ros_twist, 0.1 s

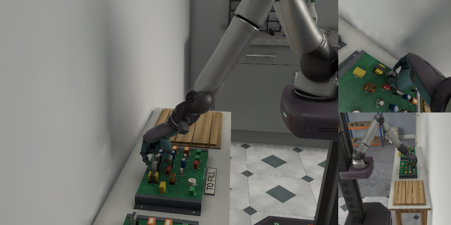R 537 248 46, 5 -2 -100, 100 0 5, 16, tips 15 25 124, 15 69 125, 7 43 70, -10 40 61, -21 40 55. Base. Camera 347 1111 586, 15 -91 -39, -99 -17 -1

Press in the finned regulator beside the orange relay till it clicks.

twist: {linear: {x: 0.002, y: -0.048, z: 0.116}, angular: {x: 0.00, y: 0.00, z: 0.00}}
gripper: {position: 0.017}
thumb: {thumb_x: -0.001, thumb_y: -0.008, thumb_z: 0.010}
index: {index_x: 0.000, index_y: 0.000, index_z: 0.000}
middle: {middle_x: 0.000, middle_y: 0.000, middle_z: 0.000}
ring: {ring_x: 0.000, ring_y: -0.003, ring_z: 0.010}
little: {little_x: 0.000, little_y: 0.000, little_z: 0.000}
cmd_vel: {linear: {x: 0.000, y: 0.000}, angular: {z: 0.00}}
